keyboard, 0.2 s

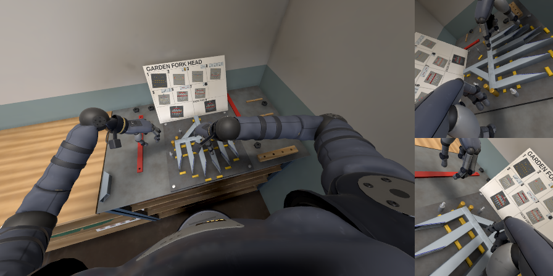R -18 514 319, 0 100 0, -63 0 78, 71, tips 15 -12 123, 15 105 124, 6 43 75, -10 40 66, -21 39 60. L -249 514 330, 0 100 0, -82 0 -57, 31, tips 15 -23 124, 24 -70 126, 7 -70 125, -10 -40 66, -21 -39 60. Base. Head -14 56. Camera 1477, 0 83 56, 100 0 0

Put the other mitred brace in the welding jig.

R> d10 f3 w13 e5 x17 thumb 0 10 1 index 0 -8 1 L> a6 f2 s6 k1 q5 z4 thumb 0 1 0 index 0 -1 0 middle 0 -1 0
